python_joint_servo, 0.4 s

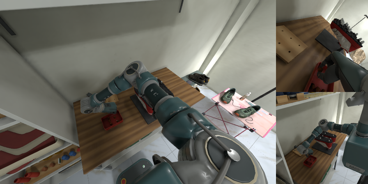R joints 85 9 -120 82 -102 95 -14, 510 -47 58, 0 0 -100, 2 -100 0, 4, tips 16 33 124, 17 59 125, 6 45 62, -10 43 56, -22 42 51. Torso joints 719. Base. Head -30 49. Camera 122 -41 677, 57 -33 -76, -50 -87 0
arm.servo_j([1.479, 0.153, -2.090, 1.424, -1.772, 1.659, -0.247])
arm.gripper.move(0.004)
arm.move_thumb(0.016, 0.033, 0.124)
arm.move_index(0.017, 0.059, 0.125)
arm.move_middle(0.006, 0.045, 0.062)
arm.move_ring(-0.010, 0.043, 0.056)
arm.move_little(-0.022, 0.042, 0.051)
torso.move(0.719)
base.move(0.000, 0.000, 0.000)
head.move(-0.525, 0.855)

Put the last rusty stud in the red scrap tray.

arm.servo_j([1.421, 0.133, -2.115, 1.373, -1.803, 1.620, -0.243])
arm.gripper.move(0.000)
arm.move_thumb(0.018, 0.048, 0.119)
arm.move_index(0.019, 0.044, 0.119)
arm.move_ring(-0.010, 0.043, 0.055)
arm.move_little(-0.021, 0.041, 0.052)
